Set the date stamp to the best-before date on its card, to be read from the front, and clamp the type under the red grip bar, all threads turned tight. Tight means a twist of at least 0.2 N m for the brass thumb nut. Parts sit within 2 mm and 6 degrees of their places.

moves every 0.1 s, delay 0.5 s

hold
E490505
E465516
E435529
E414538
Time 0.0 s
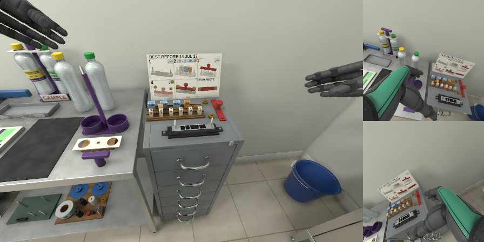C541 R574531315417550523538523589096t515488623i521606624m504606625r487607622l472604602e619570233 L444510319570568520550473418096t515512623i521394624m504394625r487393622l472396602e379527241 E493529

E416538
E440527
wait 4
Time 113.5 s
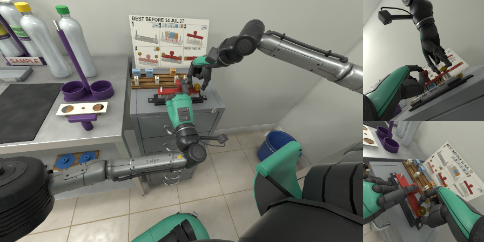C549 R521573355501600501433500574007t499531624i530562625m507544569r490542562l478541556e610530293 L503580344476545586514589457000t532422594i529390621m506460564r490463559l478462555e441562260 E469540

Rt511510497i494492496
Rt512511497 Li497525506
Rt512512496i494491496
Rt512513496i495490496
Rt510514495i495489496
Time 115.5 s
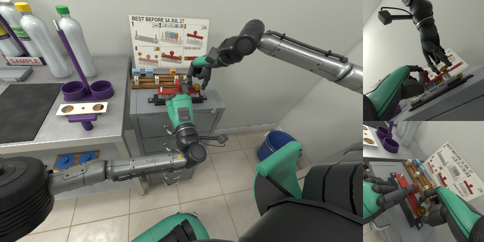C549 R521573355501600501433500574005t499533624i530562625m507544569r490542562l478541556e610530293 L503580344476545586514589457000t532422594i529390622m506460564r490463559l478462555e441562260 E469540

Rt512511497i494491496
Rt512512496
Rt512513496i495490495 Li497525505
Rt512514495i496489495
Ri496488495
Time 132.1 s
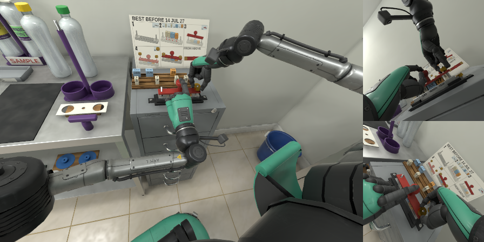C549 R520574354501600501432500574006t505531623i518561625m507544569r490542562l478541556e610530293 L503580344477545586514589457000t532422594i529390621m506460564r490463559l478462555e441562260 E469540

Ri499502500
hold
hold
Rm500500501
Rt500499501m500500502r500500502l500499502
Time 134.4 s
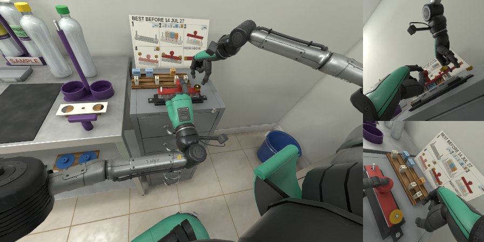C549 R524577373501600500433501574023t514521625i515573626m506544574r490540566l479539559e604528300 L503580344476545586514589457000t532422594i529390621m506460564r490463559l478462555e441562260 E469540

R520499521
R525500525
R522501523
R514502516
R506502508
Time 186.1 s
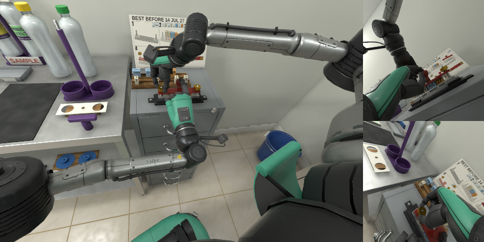C549 R488573348500600500433500574009t512530625i518562625m506545570r490541563l479541556e589519312 L503580344476545586514589458000t532422594i529390622m506460564r490463559l478462555e441562260 E469540

Rt489500500i510499500
Rt485505500i514495500
Rt486508500i512493500
Rt495509500i505492499
Rt504512499i497489497 Li498525505
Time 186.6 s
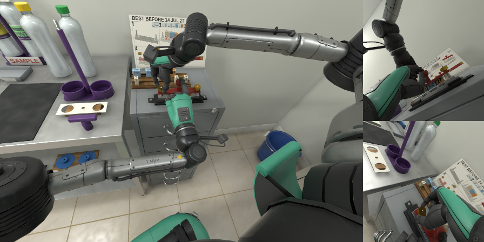C549 R488573348500600500433500574014t517526625i515566626m506545570r490541563l479541556e589519313 L503579344476545586514589458000t532422594i529390621m506460564r490463559l478462555e441562260 E469540

Rt511514498i493487496
Rt513509499
hold
Rt512509498i494491496
Rt512510498
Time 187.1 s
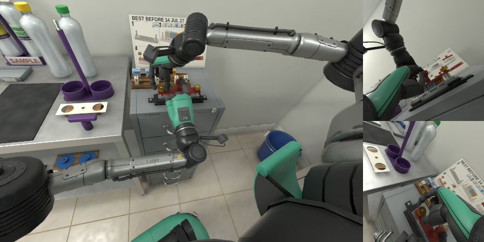C549 R488573348500600500433500574006t499532625i531560626m506545570r490541563l479541556e589519313 L503580344476545586514589457000t532422594i529390621m506460564r490463559l478462555e441562260 E469540

Rt513511497i494491496
Rt513512496i494490495
Rt513513496i494489496
Rt512514495i495488495 Li497525506
Rt511515495
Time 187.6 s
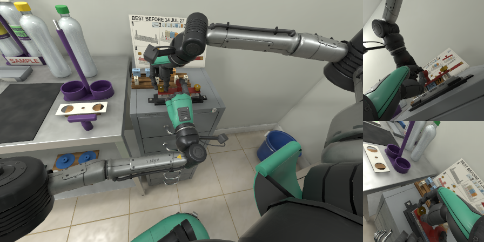C549 R488573348500600500433500574003t504533625i527557625m506545570r490541563l479541556e589519312 L503580344476545586514589457000t532422594i529390621m506460564r490463559l478462555e441562260 E469540

Rt505500500i497500500
Rt503497500i499502500
Rt501495500i499504500 Li498525505
Rt498496499i501503499
Rt491499500i507501500
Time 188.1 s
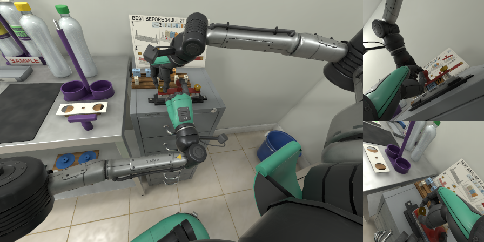C549 R488573348500600500433500574009t511529625i518562626m506545570r490541563l479541556e589519312 L503580344476545586514589457000t532422594i529390621m506460564r490463559l478462555e441562260 E469540

Rt486504500i513497500
Rt485507500i514493500
Rt491508500i508492500
Rt501510499i500490498
Rt509513499i494487497
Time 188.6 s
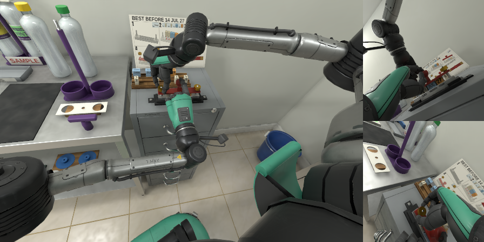C549 R488573348500600500433500574016t516525624i515567626m506545570r490541563l479541556e589519313 L503580344476545586514589457000t532422594i529390622m506460564r490463559l478462555e441562260 E469540

Rt511514498i492487496
Rt512509499i495492497
Ri495492497
Rt512509498i495492496 Li497524504
Rt512511497i494492496
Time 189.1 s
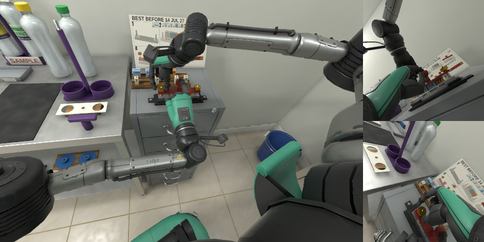C549 R488573348500600500433500574004t500533625i530559625m506545570r490541563l479541556e589519313 L503580344476545586514589458000t532422594i529390622m506460564r490463559l478462555e441562260 E469540

Rt512512496i494491495
Rt512513496
Rt511514495i495488495
Rt509515495i497488496
Rt507515495
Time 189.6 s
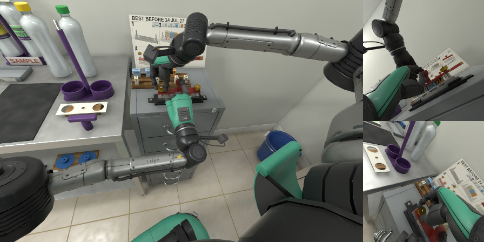C549 R488573348500600500433500574004t504532625i526557626m506545570r490541563l479541556e589519313 L503580344476545586514589457000t532422594i529390621m506460564r490463559l478462555e441562260 E469540

Rt501498500i499502500
Rt499495500i499505500
Rt498494500
Rt493497500i504503500 Li498525505
Rt487501500i511499500
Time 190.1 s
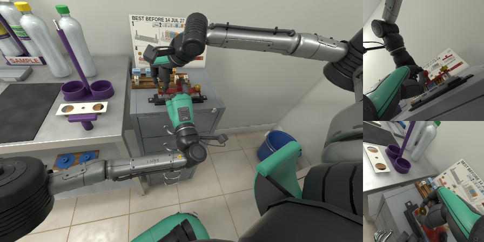C549 R488573348500600500433500574008t516530625i516562625m506545570r490541563l479541556e589519313 L503580344476545586514589457000t532422594i529390621m506460564r490463559l478462555e441562260 E469540

Rt484506500i514494500
Rt488508500i511492500
Rt497509500i503491499
Rt506512499i496489497
Rt511514498i493487496
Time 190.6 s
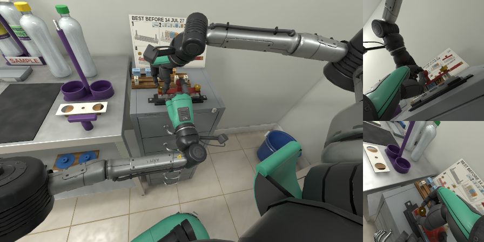C549 R488573348500600500433500574016t513525625i518567625m506545570r490541563l479541556e589519313 L503580344476545586514589457000t532422594i529390621m506460564r490463559l478462555e441562260 E469540

Rt513510499i495491497 Li497525506
Ri495492497
Rt512509498
Rt511510497i494492496
Rt512511496i494492496 Li498524505
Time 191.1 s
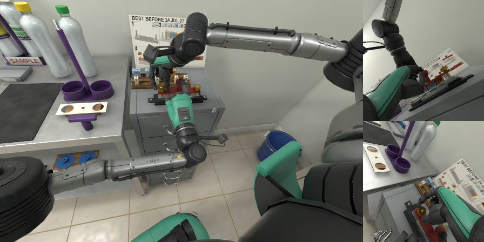C549 R488573348500600500433500574002t500533625i529556625m506545570r490541563l479541556e589519312 L503580344476545586514589457000t532422594i529390621m506460564r490463559l478462555e441562260 E469540

Rt512512496i494491496
Ri495490496
Rt509514495i496489496
hold
Rt501499499i497502500 Li497524505
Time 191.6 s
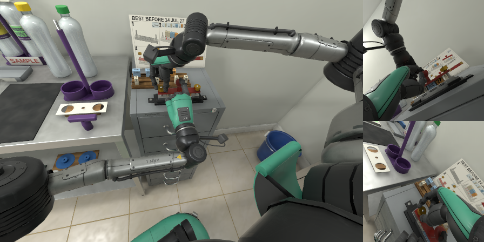C549 R488573348500600500433500574004t506531625i525557625m506545570r490541563l479541556e589519313 L503580344476545586514589457000t532422594i529390622m506460564r490463559l478462555e441562260 E469540

Rt499495500i498505500
Rt498494500i498506500
Rt496496500i502504500
Rt490499500i509500500
Rt485504500i513495500 Li497524504
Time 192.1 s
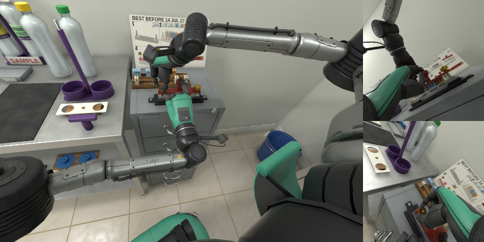C549 R488573348500600500433500574007t518531624i517562625m506545570r490541563l479541556e589519313 L503580344477545586514589457000t532422594i529390621m506460564r490463559l478462555e441562260 E469540

Rt485508500i513493500
R500501501t493509500i507492499
Rt503511500i499490498
Rt510513499i493487497
Rt511514498i492487496 Li498525505
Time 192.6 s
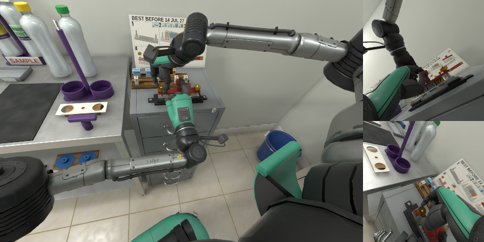C549 R488573348500600500433500574016t513525624i519567626m506545570r490541563l479541556e589519313 L503580344476545586514589457000t532422594i529390622m506460564r490463559l478462555e441562260 E469540

Rt512509499i494492497
Rt513509498
Rt513510498i495492496
Rt513511497i495491496
Rt513512496i495490495
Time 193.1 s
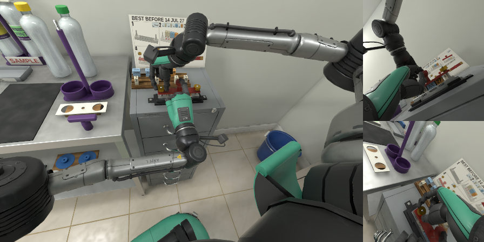C549 R488574348500600500433500574001t501534625i528556625m506545570r490541563l479541556e589519312 L503580344476545586514589457000t532422594i528390621m506460564r490463559l478462555e441562260 E469540

Rt512513495i495489495
Rt511514495i495488495
Rt510515496i497487496
hold
Rt503498500i499503500 Li498525506
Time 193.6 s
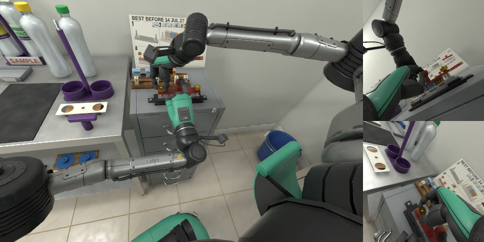C549 R488573348500600500433500574006t506531625i524559626m506545570r490541563l479541556e589519312 L503580344476545586514589457000t532422594i529390621m506460564r490463559l478462555e441562260 E469540

Rt502495500i499505500
Rt499496500i500504500
Rt493498500i506502500
Rt487503500i512498500 Li498525505
Rt485507500i514494500
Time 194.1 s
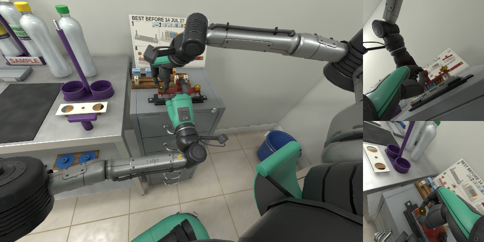C549 R488574348500600500433500574009t515529625i516563626m506545570r490541563l479541556e589519312 L503580344476545586514589457000t532422594i529390621m506460564r490463559l478462555e441562260 E469540

Rt489508500i509492500
Rt499510499i502491498
Rt507512499i495488497
Rt511513498i492486496
Rt512509499i494491497
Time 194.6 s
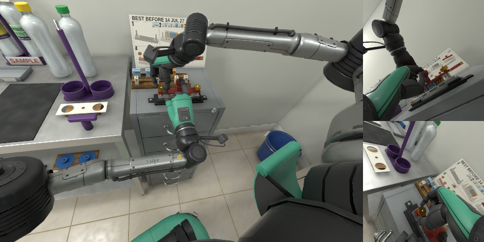C549 R488574348500600500433500574015t509525625i522567626m506545570r490541563l479541556e589519313 L503580344476545586514589457000t532422594i529390622m506460564r490463559l478462555e441562260 E469540

Rt512508499
Rt513509498i495492496 Li497525504
Rt513510497i495491496
Rt513511497i494491496
Rt513512496i494490495
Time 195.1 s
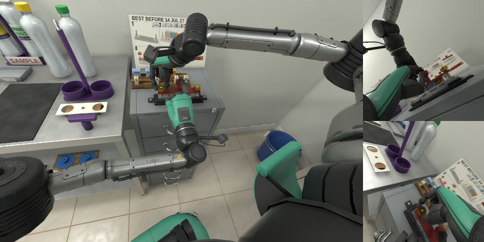C549 R488574348500600500433500574001t501534625i528556625m506545570r490541563l479541556e589519313 L503580344476545586514589458000t532422594i529390622m506460564r490463559l478462555e441562260 E469540

Rt513513496 Li497524505
Rt513514496i497488496
hold
Rt507499500i497502500
Rt506496500i497505500
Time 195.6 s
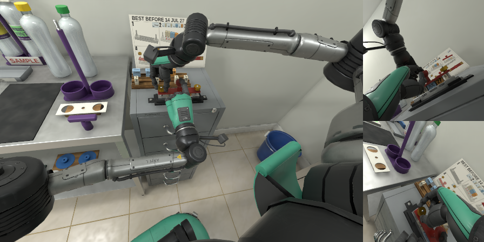C549 R488574348500600500433500574006t505531624i523559626m506545570r490541563l479541556e589519312 L503580344476545586514589457000t532422594i529390621m506460564r490463559l478462555e441562260 E469540

Rt504496500i498505500
Rt497497500i503503500
Rt490501500i510499500
Rt485505500i514495500
Rt486508500i512493500
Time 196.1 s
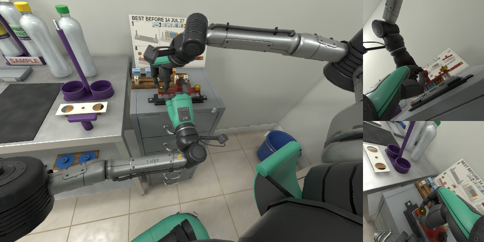C549 R488574348500600500433500574010t512529625i517563626m506545570r490541563l479541556e589520312 L503580344476545586514589457000t532422594i528390621m506460564r490463559l478462555e441562260 E469540

Rt495509499i505492499
Rt505512499i497489498 Li498525506
Rt511513498i493486496
Rt513509499i494490497
hold
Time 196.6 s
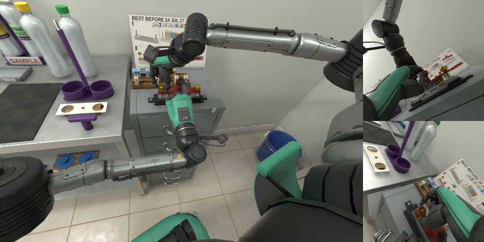C549 R488573348500600500433500574013t506526625i525565626m506545570r490541563l479541556e589519313 L503580344476545586514589457000t532422594i528390621m506460564r490463559l478462555e441562260 E469540

Rt513509499i495492497 Li498525505
Rt513509498i494492496
Rt515510497
Ri494491496
Rt516511497i494490496
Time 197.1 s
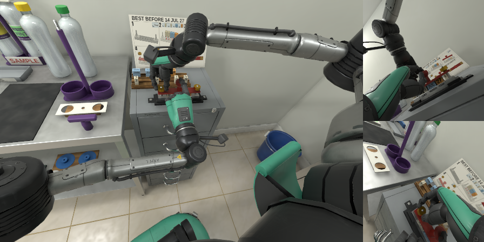C549 R488574348500600500433500574001t502534624i527556625m506545570r490541563l479541556e589520312 L503580344476545586514589457000t532422594i529390622m506460564r490463559l478462555e441562260 E469540

Rt517512497
Ri497489496
Rt512513497
Rt511508499i498495498
Rt512498500i497503499 Li497525504
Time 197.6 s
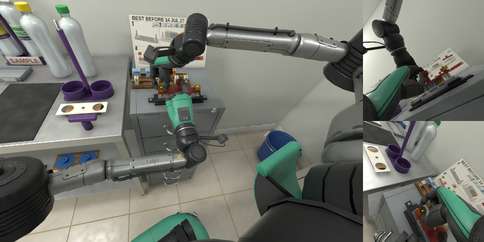C549 R488574348500600500433500574004t502532623i523559625m506545570r490541563l479541556e589520313 L503580344476545586514589457000t532422594i529390622m506460564r490463559l478462555e441562260 E469540

Rt512495501i497507500
Ri498505500
Rt501497500
Ri500501500
Rt499499500i501500500
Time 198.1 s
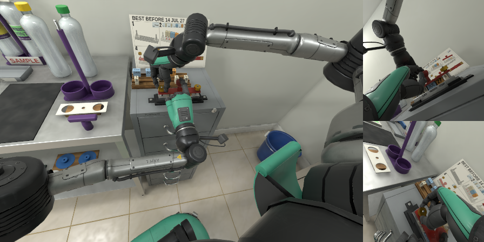C549 R488574348500600500433500574008t505530624i517561626m506545570r490541563l479541556e589520313 L503579344477545586514589457000t532422594i529390622m506460564r490463559l478462555e441562260 E469540

Rt500501500i500501500
Rt500501500m500500502r500500502l500499501
Rt499501500r500499503l500500502
Rt499499500i500501500r500500502l500500502 Li498524505
R500495500t499497500i500503500m500500502r500500502l500500502
R500486500r500500501
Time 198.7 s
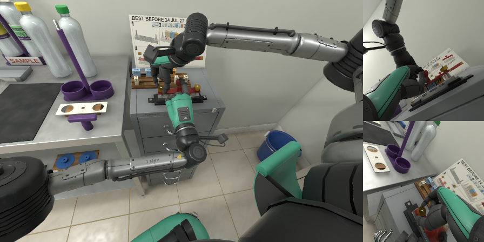C549 R488573348500600500433500574016t516525624i515568625m506545570r490541563l479541556e589519313 L503579344476545586514589457000t532422594i529390621m506460564r490463559l478462555e441562260 E469540

R500476501m500499501l500499501
R500469502m500499501
R500470502
R500477501500500500500e500490498
R500487501e500494499
Re501497499 Li497525506
